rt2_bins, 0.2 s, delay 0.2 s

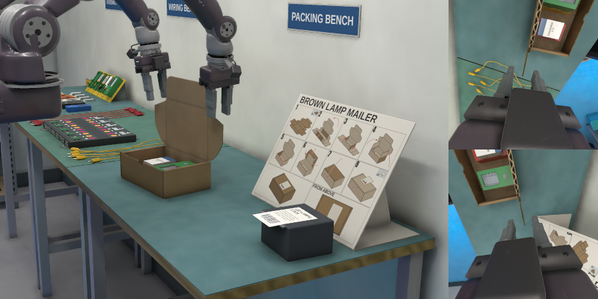R 561 -154 226, 7 14 -99, 100 3 8, 37. L 553 160 224, 8 -14 -99, -100 -4 -7, 39. Base. Camera -365 -1502 546, 56 79 -25, 82 -57 0

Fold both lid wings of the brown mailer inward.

0 127 127 110 129 127 128 201 127 127 111 128 128 127 155 128 128 128
